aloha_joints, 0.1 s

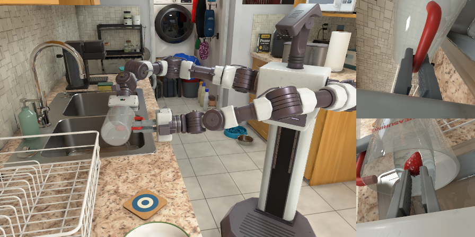R joints 115 74 -109 77 -39 32 -105, 636 -457 76, 69 50 -51, 59 -81 0, 16. L joints 99 -23 -121 57 8 -32 -147, 653 -386 102, 68 -73 -1, -5 -4 -100, 11. Torso joints 578. Camera 1246 215 491, -76 -52 -39, -56 83 0
[1.721, -0.401, -2.103, 0.992, 0.142, -0.567, -2.559, 0.11, 2.004, 1.291, -1.907, 1.341, -0.687, 0.560, -1.829, 0.16, 0.578]

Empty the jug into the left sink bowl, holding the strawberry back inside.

[1.730, -0.403, -2.144, 0.985, 0.183, -0.558, -2.618, 0.00, 1.968, 1.319, -1.889, 1.384, -0.622, 0.532, -1.797, 0.16, 0.579]
